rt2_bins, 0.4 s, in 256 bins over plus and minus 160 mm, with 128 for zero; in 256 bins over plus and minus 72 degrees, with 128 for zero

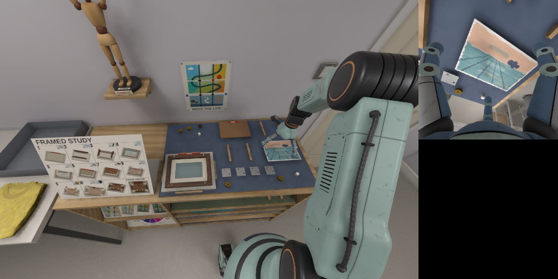R 489 -193 77, -1 1 -100, 1 -100 -1, 142, tips 0 -88 143, 76 44 143, -76 44 143. Base. Camera 44 204 737, 60 -4 -80, -7 -100 0

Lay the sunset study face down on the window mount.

0 128 127 124 129 128 127 0 128 128 128 128 128 128 128 128 128 128 128 128
